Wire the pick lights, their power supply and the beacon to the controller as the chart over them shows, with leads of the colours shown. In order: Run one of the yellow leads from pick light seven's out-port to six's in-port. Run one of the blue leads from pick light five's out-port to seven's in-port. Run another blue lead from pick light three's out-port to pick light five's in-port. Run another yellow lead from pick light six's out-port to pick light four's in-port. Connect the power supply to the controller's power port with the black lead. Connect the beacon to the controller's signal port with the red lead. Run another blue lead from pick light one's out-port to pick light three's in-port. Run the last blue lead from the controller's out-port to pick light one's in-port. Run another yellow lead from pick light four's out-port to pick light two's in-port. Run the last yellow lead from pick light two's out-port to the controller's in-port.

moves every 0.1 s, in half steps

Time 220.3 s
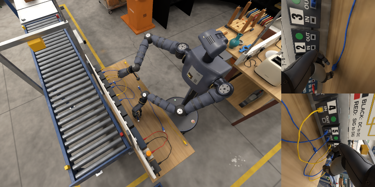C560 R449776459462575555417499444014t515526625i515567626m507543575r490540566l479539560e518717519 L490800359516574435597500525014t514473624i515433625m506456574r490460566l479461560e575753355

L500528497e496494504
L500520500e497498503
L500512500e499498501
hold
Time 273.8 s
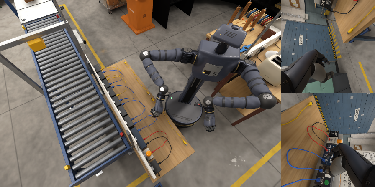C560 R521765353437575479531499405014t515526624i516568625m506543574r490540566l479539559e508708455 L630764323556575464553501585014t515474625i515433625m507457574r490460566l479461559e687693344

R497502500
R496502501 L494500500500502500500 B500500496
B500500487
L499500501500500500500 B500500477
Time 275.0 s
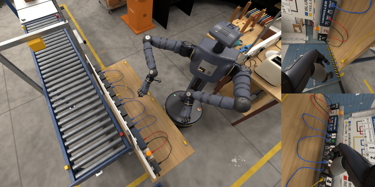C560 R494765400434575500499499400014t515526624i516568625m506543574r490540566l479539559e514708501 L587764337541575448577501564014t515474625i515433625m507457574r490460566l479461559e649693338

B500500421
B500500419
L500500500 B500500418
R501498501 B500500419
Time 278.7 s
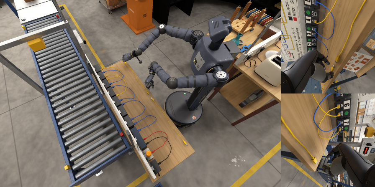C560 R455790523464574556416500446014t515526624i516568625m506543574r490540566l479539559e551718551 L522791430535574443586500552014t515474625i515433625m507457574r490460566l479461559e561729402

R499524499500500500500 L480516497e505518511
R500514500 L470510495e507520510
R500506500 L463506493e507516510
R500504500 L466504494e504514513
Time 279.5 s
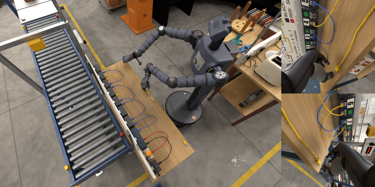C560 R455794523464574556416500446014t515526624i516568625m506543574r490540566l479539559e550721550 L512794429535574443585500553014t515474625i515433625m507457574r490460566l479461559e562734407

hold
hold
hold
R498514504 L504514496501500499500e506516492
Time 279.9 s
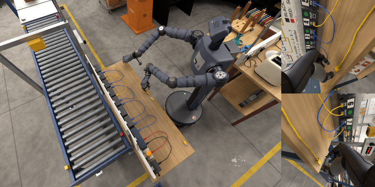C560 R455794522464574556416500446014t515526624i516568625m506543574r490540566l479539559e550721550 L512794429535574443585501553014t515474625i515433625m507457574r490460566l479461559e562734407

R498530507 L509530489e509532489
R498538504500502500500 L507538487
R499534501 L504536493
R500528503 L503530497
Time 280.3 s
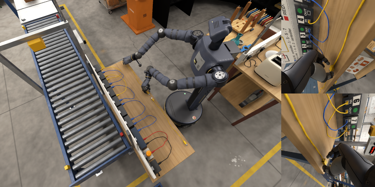C560 R454802523465574557415500447014t515526624i516568625m506543574r490540566l479539559e550725548 L514802427536574443585499553014t515474625i515433625m507457574r490460566l479461559e564740406

R500522503 L501520499
L501510499e506514500
hold
hold
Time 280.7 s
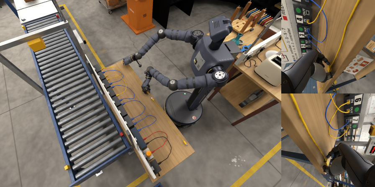C560 R454804524464574557415499447015t515526624i515568625m506543574r490540566l479539559e550727547 L514804427535574443585500553014t514473625i515432625m507457574r490460566l479461559e565742407

Rt501504500i500496500 Lt501495500i501505500
Rt500504500i500495500 Lt501494500i501506500
Rt500505500 Lt501493500
Rt501504500i501494500 Lt501494500i501508500
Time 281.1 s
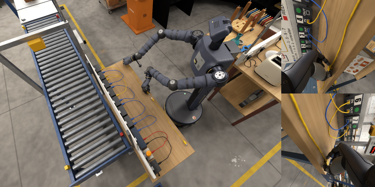C560 R454804524464574557415499447010t514529624i515565626m506543574r490540566l479539559e550727547 L514804426535574443585500553008t514469625i515434626m507457574r490460566l479461559e565742406

Rt501504500i501493500 Lt501494500
Rt501504500i501493499 L503506500t501494499i501509499
Rt500504500i501491499 Lt500498500i501509499
Rt500499500i501496499 Lt501494498i502512497m500500499
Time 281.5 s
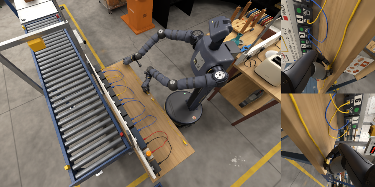C560 R454804523464574556415499447005t515533625i515561626m506543574r490540566l479539559e550727547 L514804426535574443585501553003t515465625i515437627m507457574r490460566l479461559e565742406

Rt501505498i502491497m500500499r500500499 Lt501488496i503517494m500500497r500500497l501499498
Rt501512496i502486495m500500497r500500497l500500498 Lt502483494i504521492
R501506501t502517495i503483494 Lm500500497r500500497l501500497
Rm500500497r500500497l501500497 Li504521493m500500497r500500497l501500498
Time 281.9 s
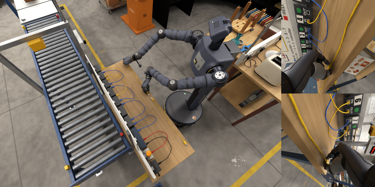C560 R454804523464574557415499447003t515534624i516559626m506544572r490540564l479539558e550727547 L514804426535574443585501553001t515464624i515438627m507456571r490460562l479461557e565742406

R501504501t502515495m500500497r500500497 L503504503m500500497l500500498
R501494501m500500497r500500497l501501497 L503494503m500500497r500500497l500500498
R501480501m500500497r500500497 L501482501
R500458500t501512496i502486495m500500497r500500497l500500498 L499460501t501486495i501518493m500500497r500499497l500499498
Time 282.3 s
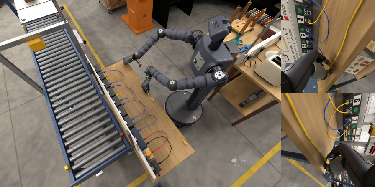C560 R454802524464574557415500447003t515534624i516559626m506544569r491540560l480540555e550726548 L514802427535574443585500552001t515464625i517439627m507456568r490460560l479461555e565741405

R500442497t501507498i501491497m500500497r500500497l500500498 L500444500t501491497i500513496m500500497l500499498
R503426497t501506499i501493498m500500497r499501498e502454517 L501428501t501492498i500511497m500500497r500499498e485458484
R503416497t501506498m500500497l500501499 L500416503t502490497i501509497m500499498r500499499l500499499e479430487
R501414499t501508498i501492498m500501498r499502499 L497412503e479410492
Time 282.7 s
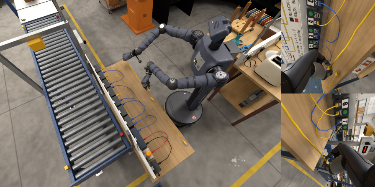C560 R454787523464574557415499447004t515532624i516559626m506544565r490540558l479540553e551717552 L514787427535575443585500552003t514466625i515440626m507456564r490459557l478459552e561732402

R503416497t501507498i501493498l500501499 L497414503t503488496i502511496r500499499l500499499e483408500
R503420497 L498420504t502490497i502510497r500499499e490418501
R502424496r500501500l500501500 L500426503e494426503
R502432496e501480504 L499432501e499438501
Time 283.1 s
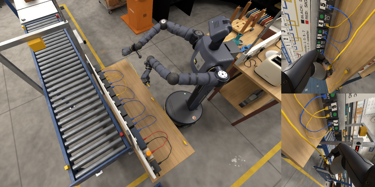C560 R455770523464574557415500447004t515533624i516559626m507545564r490542557l478541552e553708555 L513770428535574443585500553003t516465625i516439626m507455564r490458557l478458552e559713402

R502440496e506474506 L499440501e501448501
R501448499 L499448501i501510497r500500501e503452503
R501454499 L499454501e503458506
R501476499 L500474503
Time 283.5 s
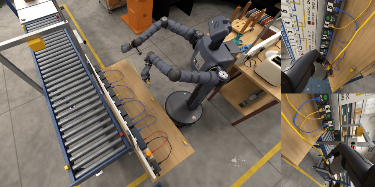C560 R455758522464574557415500447004t515533624i516559626m507545564r490542557l478541552e554703556 L513758428535574443585500553003t516465625i516439626m507455564r490458557l478458552e559703402

R500492500501500499500
hold
L499500499
hold
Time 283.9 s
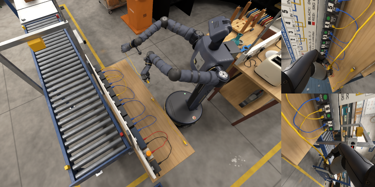C560 R455757522465574557415501447004t515533624i516559626m507545564r490542557l478541552e554702556 L513757428535574443585500553003t516465625i516439626m507455564r490458557l478458552e559702403

hold
hold
hold
B502500506
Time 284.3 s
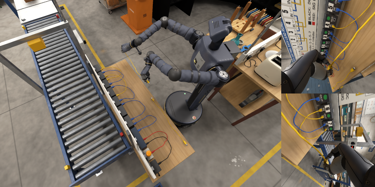C560 R455757522465574557415500447004t515533624i516559626m507545564r490542557l478541552e554702556 L513757428535574443585500553003t516465625i516439626m507455564r490458557l478458552e559702403

B507500519
R499500496 L500502497 B514500536
R496502490 L496504493 B520501551
R493502487 L495504489 B523501562
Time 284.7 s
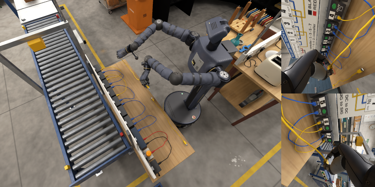C560 R442757497458574552422500437004t515533624i516559626m507545564r490542557l478541552e540702545 L511757411542574448578500562003t516465625i516439626m507455564r490458557l478458552e560702393

B525502566
R500498497500500500500 B525502565
R504496502 B523501560
B519501549
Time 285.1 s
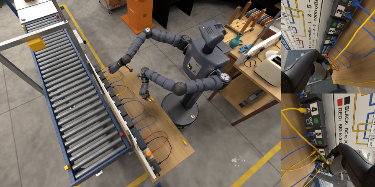C560 R429757453449574543436501424004t515533624i516559626m507545564r490542557l478541552e514702519 L513757382551574457565499576003t516465625i516439626m507455564r490458557l478458552e564702374

B515501537
R503498506 L501498504 B508500521
R501498507
R503496511 L503496509
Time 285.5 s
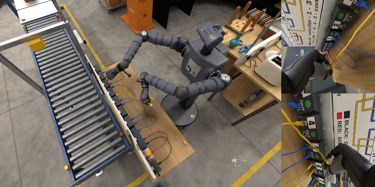C560 R426757441447574541440501420004t515533624i516559626m507545564r490542557l478541552e506702508 L514757374553574460561499580003t516465625i516439626m507455564r490458557l478458552e567702367

L503496509
hold
hold
hold
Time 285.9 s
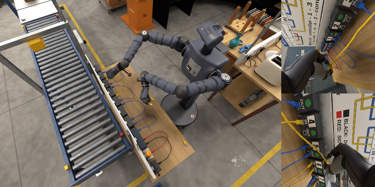C560 R426757442447574540440500420004t515533624i516559626m507545564r490542557l478541552e507702509 L514757375553574460561500579003t516465625i516439626m507455564r490458557l478458552e566702367

hold
Lt500490497m500500501
hold
hold
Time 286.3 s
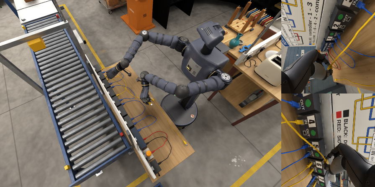C560 R426757442447574540440500420004t515533624i516559626m507545564r490542557l478541552e507702509 L514757375553574460561500579003t515465624i516439626m507455565r490458557l478458552e566702367

hold
R517500506500492500500 L500500500500514500500e503500489
R534500515500484500500 L500498503500528500500e509506472
R541500519500480500500 L500496506500534500500e514518462
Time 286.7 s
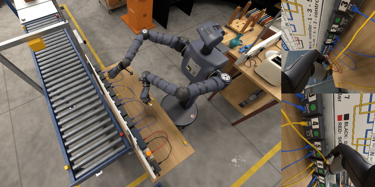C560 R430757443444574537445500417004t515533624i516559626m507545564r490542557l478541552e508702514 L513757375549574454569500573003t515465624i516439626m507455565r490458557l478458552e567703365

R544500514499478499500 L498496507500536500500
R542504507499476499500 L493500504500538500500e515510466
R538504502499478499500 L489502503500538500500e513504471
R537508498500478500500t502509497i501492497 L487506504501538501500
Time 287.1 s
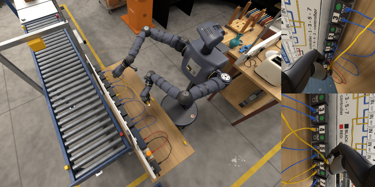C560 R438758445439575527460500409004t515533624i516559626m507545564r490542557l478541552e512703524 L511757376534574443586499551003t515465624i516439626m507455565r490458557l478458552e570705358

R536508494500478500500t502508498i501493498 L487504504501538501500
R536512491499478499500 L487508504500536500500
R533512488499476499500t501507498 L483510502500536500500e513506476
R530514488499478499500 L480514502500538500500
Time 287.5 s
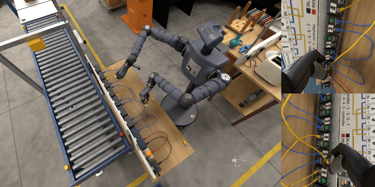C560 R447760442435575514478499402004t516533624i516560626m507545564r490542557l478541552e514704529 L507759376515574435598500521003t515465624i516439626m507455565r490458557l478458552e573704352

R526516484499478499500 L479516501500538500500
R523518484500478500500e503496506 L480518500501538501500i501511497
R520522484500478500500 L480520497503538500500t502488496i502513496m500500499r500500499
R517520481499476499500 L477522497501538501500t502486496i503514496
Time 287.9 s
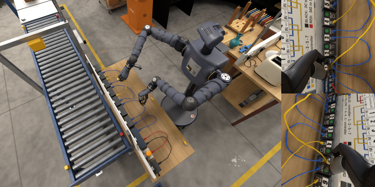C560 R451765438434575503495499400004t516533624i516560626m507545564r490542557l478541552e515704530 L501763376495575434600500493003t515465624i515439626m507455564r490458557l478458552e577705346

R516524482499476499500 L477524497500538500500t502485495i503516495
R510524482500478500500 L478526494500538500500t502484494i503517494m500500499
R508528482501478499500 L478528494501536501500t502482494i502519493
R505526482499478499500 L478530491501538501500r499499499
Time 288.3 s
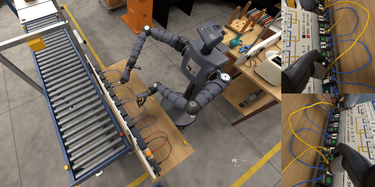C560 R453769434435575493510499400004t516533624i516560626m507545564r490542557l478541552e513704528 L496768376479574436595500468002t515464624i516439626m507455563r490458557l478458551e581708341

R502526482499476499500e491502481 L476530490500538500500t502483494l500500499
R499528484500478500500e490520484 L478530488500538500500
R496528484500478500500e494542494 L478530491503538500500
R492528486500476500500e494554494 L479530487503538500500
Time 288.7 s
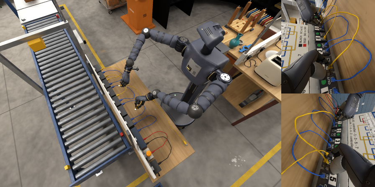C560 R453775430437576482526499403004t516533624i516560626m507545564r490542557l478541552e512708525 L490775374462575445582499443002t515465624i515439626m507455563r489457556l478458551e585711336

R490526487497476500500t500508498 L479528487501538501500
R489522486497476500500t500507498 L481528485500538500500e504492493
R488522487500478500500t500508497i501491497r500501499l500500499 L482526487500536500500e494476506
R485522487499480501500t500507498i501492498 L479524487501532501500e488468514
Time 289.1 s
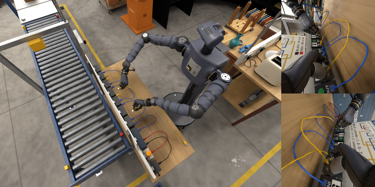C560 R451781426442576470544498410004t516533624i516560626m507545564r490543557l478542552e511719522 L485782371447574459561499420002t515465624i515439626m507455563r489457556l478458551e586709335

R480520488499482501500 L478522485503528500500t502485495i503516495e475468526
R475512485i501493498l501500500 L472512482501516499500t502487496i503515496
R472506482 L468506481t501491497i501510497
R475502482500500500500 L474502484l501500501
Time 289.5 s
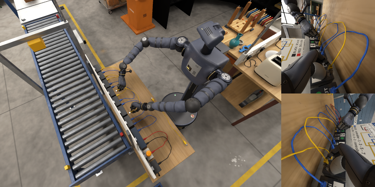C560 R445784423444575466549498413004t516533624i516560626m507545564r490543557l479542551e509725516 L478784367444575465552500415003t515465624i515439627m507455563r489457556l478458551e580702342

R480500488 L480498488m500500501r500500501
R490498493 L492498494
L499500499
hold
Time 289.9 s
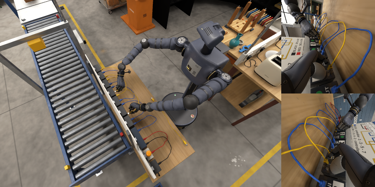C560 R443784422444575466549497413004t516533624i516560626m507545564r490543557l479542551e508726512 L477784366444575465552500415003t515465624i515439626m507455564r489457557l478458551e577700347

hold
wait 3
L501500499
hold
hold
